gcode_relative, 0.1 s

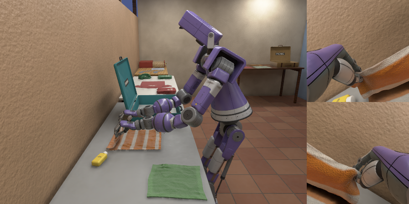R 654 -123 88, 64 0 -77, 77 0 64, 0, tips 15 47 121, 28 53 125, 4 57 125, -13 50 122. L 642 109 100, 65 0 -76, -76 0 -65, 0, tips 14 -41 125, 21 -51 126, 2 -49 125, -12 -47 121. Base. Camera 378 1394 683, 2 -96 -28, -100 -2 -2

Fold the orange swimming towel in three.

T1 G91 G1 X-7.2 Y0.0 Z-4.8
T2 G91 G1 X-7.7 Y-0.1 Z-5.9
